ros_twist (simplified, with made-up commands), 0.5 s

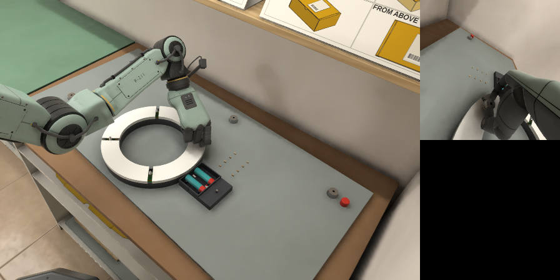R 656 -84 809, 0 0 -100, -30 -95 0, 9, tips 22 36 128, 24 75 130, 8 54 76, -14 51 68. Base. Camera 168 -549 1510, 53 45 -72, 68 -73 5

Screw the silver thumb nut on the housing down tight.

twist: {linear: {x: -0.001, y: -0.001, z: 0.001}, angular: {x: -0.01, y: -0.01, z: 0.14}}
gripper: {position: 0.011}
thumb: {thumb_x: -0.002, thumb_y: -0.016, thumb_z: 0.007}
index: {index_x: -0.003, index_y: 0.020, index_z: 0.008}
middle: {middle_x: 0.000, middle_y: 0.000, middle_z: 0.000}
ring: {ring_x: 0.000, ring_y: 0.000, ring_z: 0.000}
cmd_vel: {linear: {x: 0.000, y: 0.000}, angular: {z: 0.000}}
